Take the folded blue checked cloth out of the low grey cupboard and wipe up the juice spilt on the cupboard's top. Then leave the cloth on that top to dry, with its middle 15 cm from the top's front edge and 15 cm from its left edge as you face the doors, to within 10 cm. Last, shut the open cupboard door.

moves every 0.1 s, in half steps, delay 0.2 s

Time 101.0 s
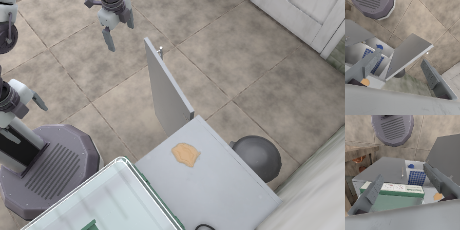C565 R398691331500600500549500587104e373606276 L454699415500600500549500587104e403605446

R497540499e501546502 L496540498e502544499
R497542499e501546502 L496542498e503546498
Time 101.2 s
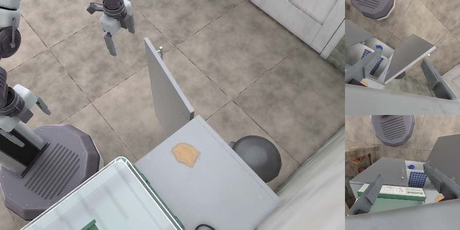C565 R397697331500600500549500587104e373611275 L454704415499600500549500587104e404610446

R497544499e501546502 L497544499e503548498
R497544499e501546502 L497542499e502546499
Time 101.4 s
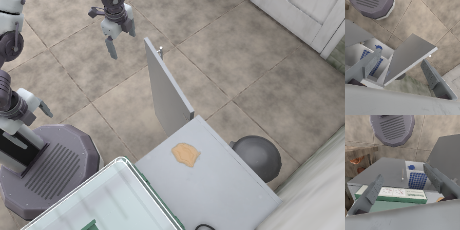C565 R397701331500600500549500587104e373615275 L454709415500600500549500587104e403614446

R497544499e501546502 L497542499e502546499
R497538499e498544501 L497536499e501544497
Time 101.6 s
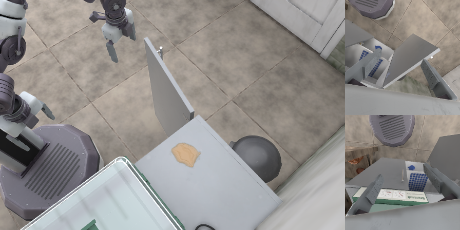C565 R397706331500600500549500587104e373620275 L454713415500600500549500587104e404619446

R497524499e494534502 L497524499e498534494
hold
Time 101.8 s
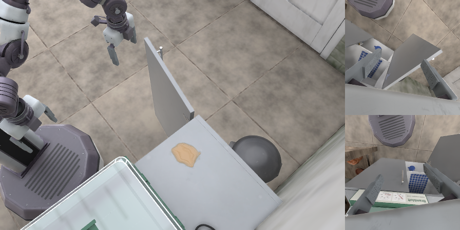C565 R397710331500600500549500587104e373624275 L454718415500600500549500587104e403624446

L497500499
R497500499
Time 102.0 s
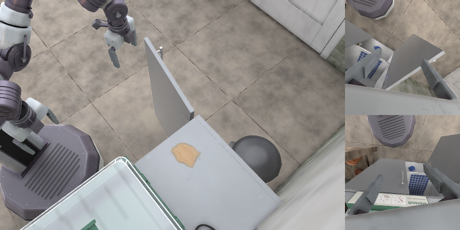C565 R398713331500600500549500587104e372628276 L454721415500600500549500587104e403627446

hold
hold
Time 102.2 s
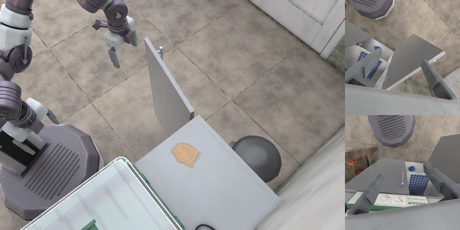C565 R397713331500600500549500587104e372628276 L454721415500600500549500587104e402628445

L498504497498508497500
L498510494496518493500
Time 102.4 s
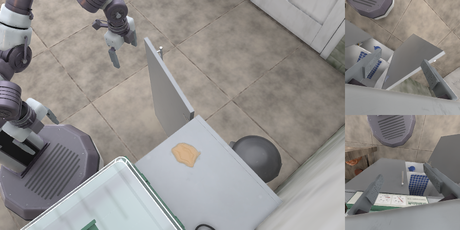C565 R397713331500600500549500587104e372628276 L454721415500600500549500587104e403628445

L500520490490532490500
L505526489490540485500
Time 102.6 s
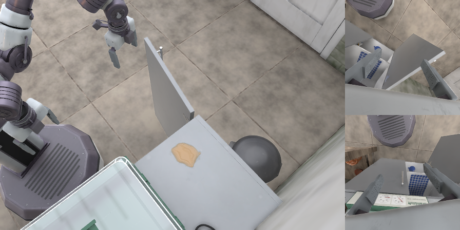C565 R398714331500600500549500587104e372628276 L454721415501600499552500585104e402629447

L505530487488546482500
L505530487488550479500
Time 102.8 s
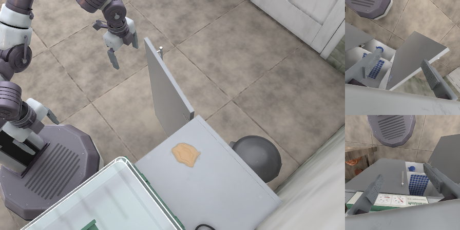C565 R397714331500600500549500587104e372628276 L454723414503600497559501581104e402630448

L504532485490552478500
L504532485491550477500
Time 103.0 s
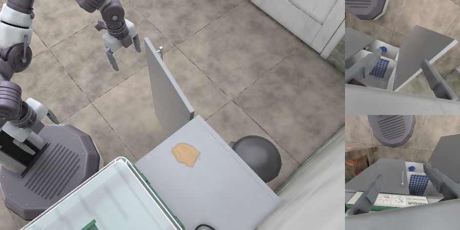C565 R397714331500600500549500587104e372628276 L455726413508599492570500571104e401633453

L504532485493548476500
L504530485495548475500
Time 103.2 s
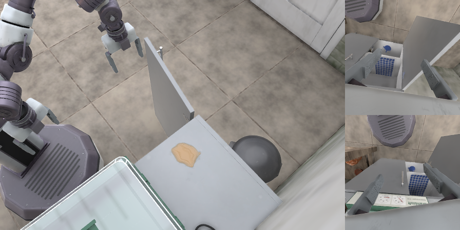C565 R397714331500600500549500587104e372628276 L456730412515598485584495554104e399640460

L504530485496550473500
L507530486497548471500
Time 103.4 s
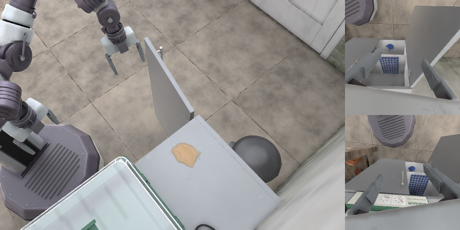C565 R397714331500600500549500587104e372628276 L457733410519596481590491543104e398643462

L506532484499548470500
L506536481500546468500
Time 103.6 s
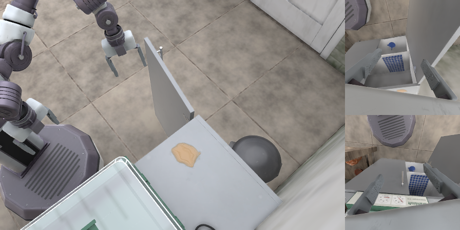C565 R397714331500600500549500587104e372629275 L457736409524594476595483527104e397648466

L509544474503546469500
L514552467506546469500
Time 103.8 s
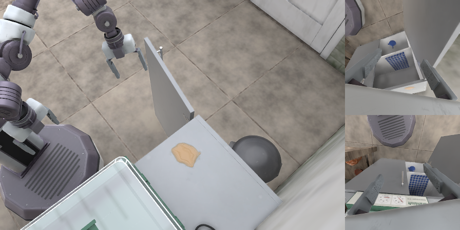C565 R397714331500600500549500587104e372629275 L458739408529591471596474512104e396653469

L518562459507546468500
L521570452507544468500
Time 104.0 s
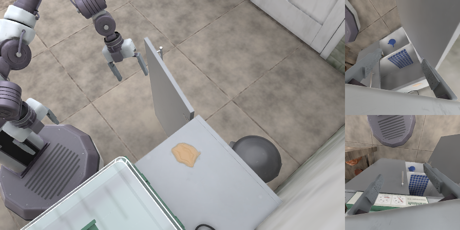C565 R397714331500600500549500587104e372629275 L459744405533588467593463497104e396657471

L523580445510544469500
L526586439512544468500
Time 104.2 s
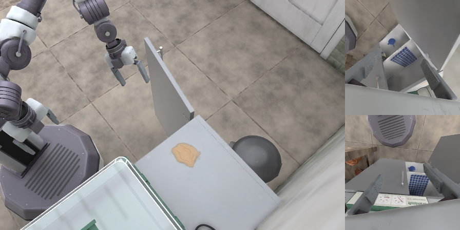C565 R397714331500600500549500587104e372629275 L461750401537585463587454481104e399663472

L532588433515544468500
L535588430516542467500
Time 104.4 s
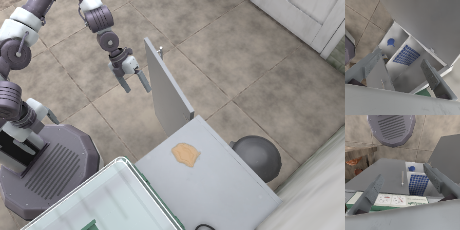C565 R397714331500600500549500587104e372629275 L464758396540582460578446467104e405672472

L538584428517540469500
L540578427520540469500
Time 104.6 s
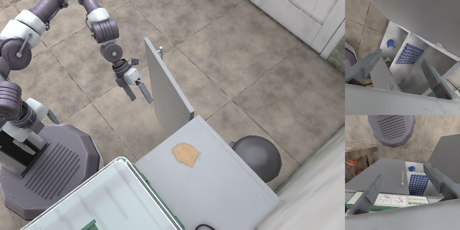C565 R397714331500600500549500587104e372628276 L467767390542580457565440453104e411683471

L544570426520540469500
L546564425523540470500
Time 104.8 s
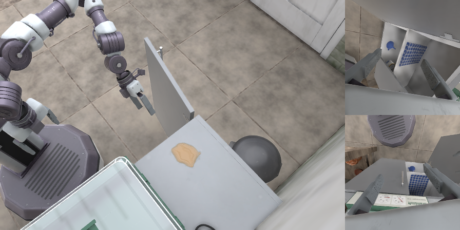C565 R398714331500600500549500587104e372628276 L471775383544578456551437441104e416695468

L547558427526538470500
L550552425526536470500
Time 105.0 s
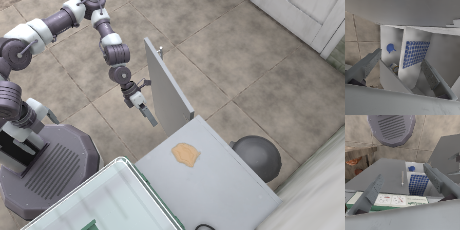C565 R397714331500600500549500587104e372628276 L475783375546576455536437431104e420707463

L551550426527536472500
L553548425527536472500
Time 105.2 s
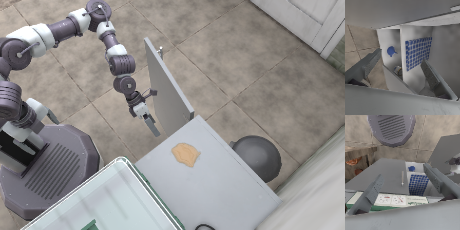C565 R397714331500600500549500587104e372628276 L480789368547576455520441422104e423717457

L553546425528536474500
L551546426528534474500
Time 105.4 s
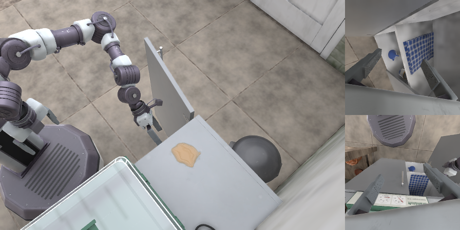C565 R397714331500600500549500587104e372628276 L485794361549575456505447415104e427725450

L553544428528534474500
L551544429526534475500
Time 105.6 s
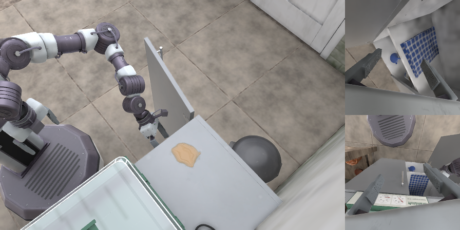C565 R397714331500600500549500587104e372628276 L491799353550575457489456411104e430731441

L549544430526534475500
L548544431526532475500
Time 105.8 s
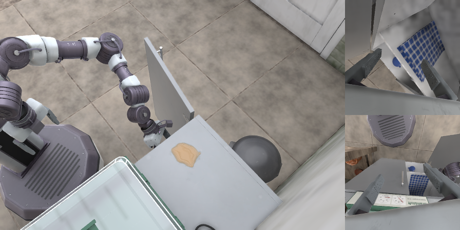C565 R397714331500600500549500587104e372628276 L496804346552575458475466409104e433735433

L542542437523526480500
L536538446516520484500
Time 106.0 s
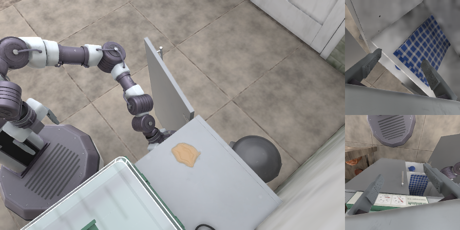C565 R397714331500600500549500587104e372628276 L501809339553574458462477410104e435738424

L527534458510512490500
L520530465505508494500
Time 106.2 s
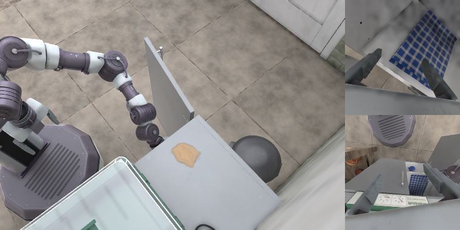C565 R397714331500600500549500587104e372628276 L505814332554574459452488413104e437740415

L511528470
L509526477
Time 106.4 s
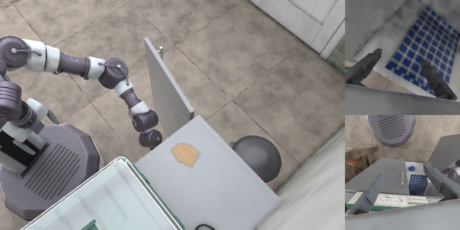C565 R397714331500600500549500587104e372628276 L508817328555573460447493416104e438741408

L504516485
hold
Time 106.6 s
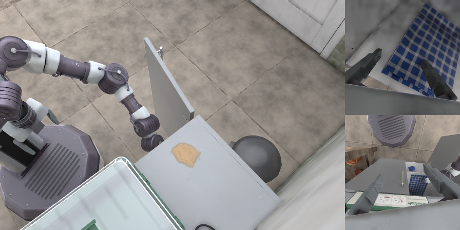C565 R397714331500600500549500587104e372628276 L510820325555573459445494416104e438742403

hold
L497498499502500499500
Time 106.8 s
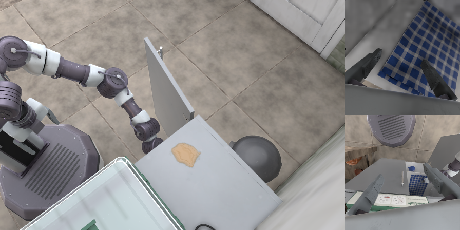C565 R397714331500600500549500587104e372628276 L510823323555573459445494416104e438743399

hold
hold
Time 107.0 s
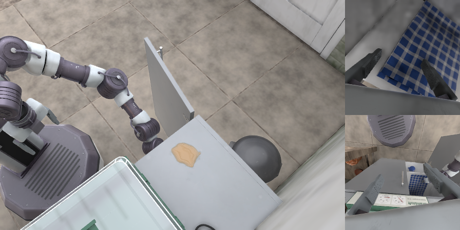C565 R397714331500600500549500587104e372628276 L511823323555573459446494416104e438743399

L498498497
L498502489
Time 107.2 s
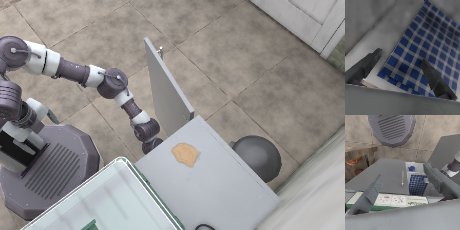C565 R397714331500600500549500587104e372628276 L511823323555573460446495416104e438743399

L497504485
L496506491
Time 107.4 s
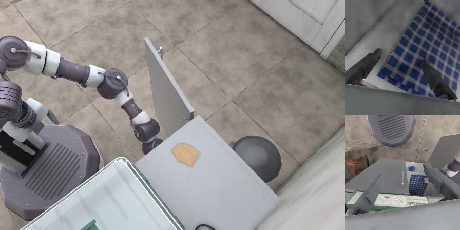C565 R397714331500600500549500587104e372628276 L511823323555573460446495416104e438743399

L497506499
L498506501
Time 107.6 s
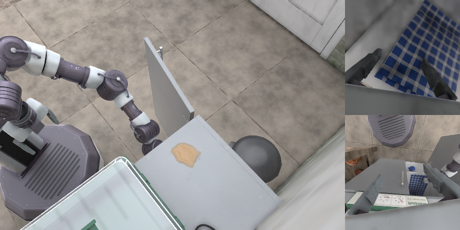C565 R397714331500600500549500587104e372628276 L510824321555573460445495416104e437744397

L497504499
L497504499
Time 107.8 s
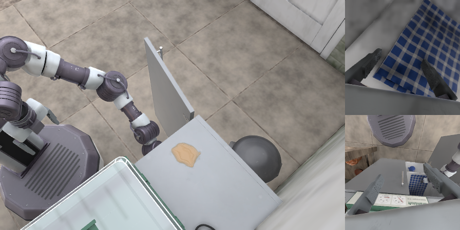C565 R397714331500600500549500587104e372628276 L510825321555573460446495416104e437744396

L497506499
hold
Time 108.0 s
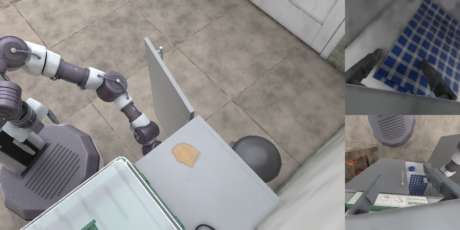C565 R397714331500600500549500587104e372628276 L510825321555573460446495416104e437744396

L497506499
hold
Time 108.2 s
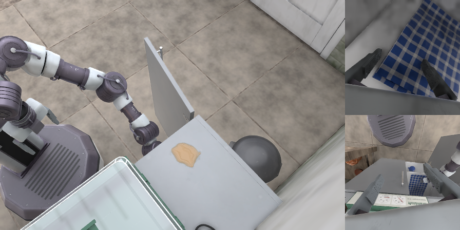C565 R397714331500600500549500587104e372628276 L510825321555573460446495416104e437745396

hold
L497506499499500503460
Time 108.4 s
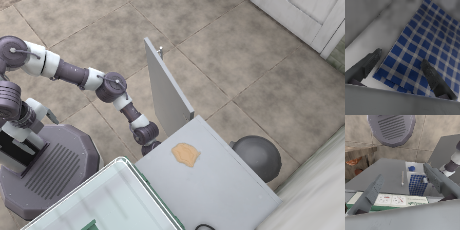C565 R397714331500600500549500587104e372628276 L510825321556573460446496416104e437745395

L495506496498500504460
L493504493497500502460
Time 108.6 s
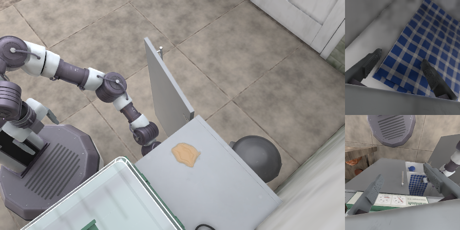C565 R397714331500600500549500587104e372628276 L510825321556573460446496416104e437745395

R497498499 L487502487497502502460
L487500487498502501460
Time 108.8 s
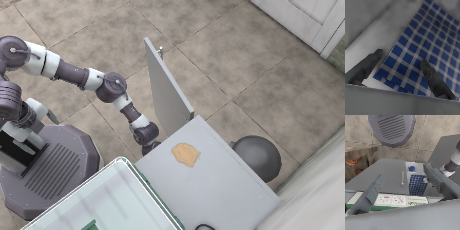C565 R397714331500600500549500587104e372628276 L511826321556573461446496416098e437745395

L490500490499502503490
L493500493498500501490
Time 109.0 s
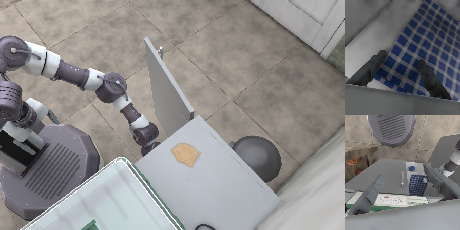C565 R398714331500600500549500587104e372628276 L510826320556573460446495416080e436745395

L494500492500500500490
L492502491500500500490
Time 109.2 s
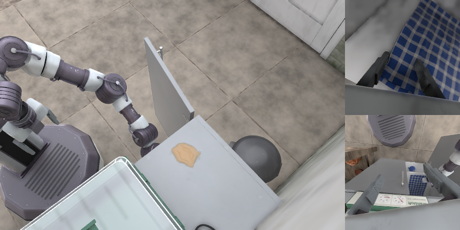C565 R397714331500600500549500587104e372628276 L509827319555573460446495416068e436745394

L494502492500500500490
L493504493500500500490
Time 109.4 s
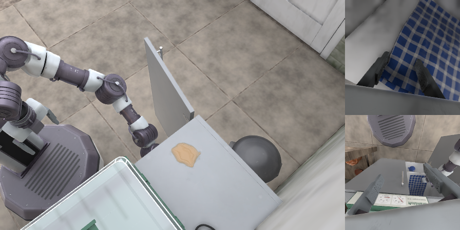C565 R397714331500600500549500587104e372628276 L509827318555573460446495416062e436746394

L492504491500500500490
L493504493500500500490
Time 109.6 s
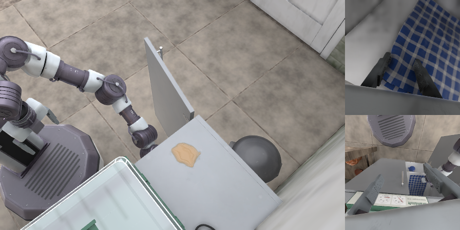C565 R397714331500600500549500587104e372628276 L508827317555573460446495416058e436746393

L494504495500500500490
L494504495502500499490
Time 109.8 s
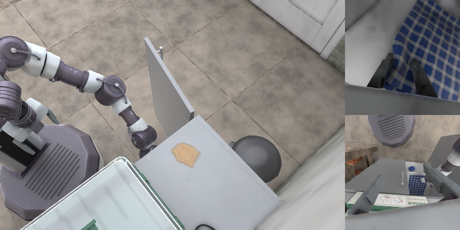C565 R397714331500600500549500587104e372628276 L508827316555573459446494416048e436746392

L492504496503500501490
L492504496503500501490
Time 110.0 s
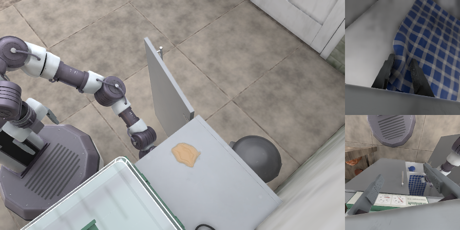C565 R397714331500600500549500587104e372628276 L507828315555573459446494416038e435746392

L494504495500500500490
L493504493500500500490
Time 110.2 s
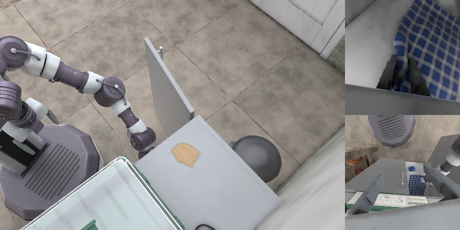C565 R397714331500600500549500587104e372628276 L507828315555573459446494416028e435746391

L492502491500500500491
L491502494501500502492
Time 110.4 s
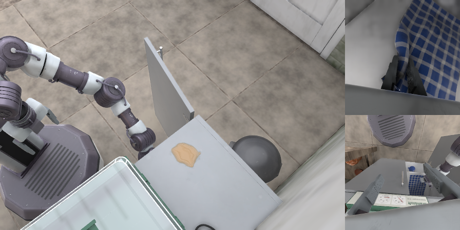C565 R397714331500600500549500587104e372628276 L507828314555573460446495416018e435747391

L493502497501500502494
hold
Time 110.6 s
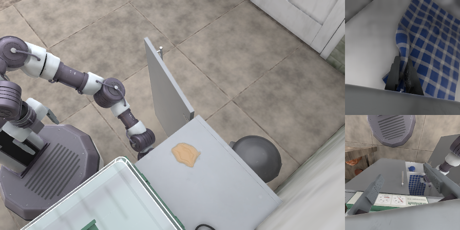C565 R397714331500600500549500587104e372628276 L506828314555573459446494416012e435747390

hold
hold
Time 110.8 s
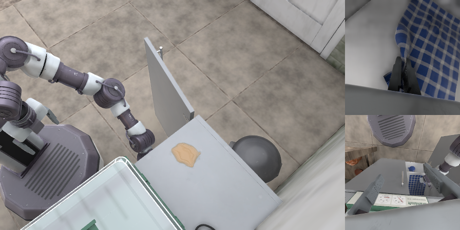C565 R397714331500600500549500587104e372628276 L506828313555573460446494416008e435747390

hold
L491482508
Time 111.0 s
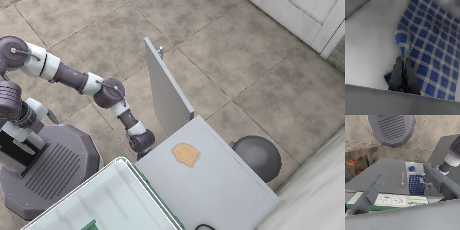C565 R397714331500600500549500587104e372628276 L506828313555573460446494416007e435747390

L484462518
L475440531499502496500
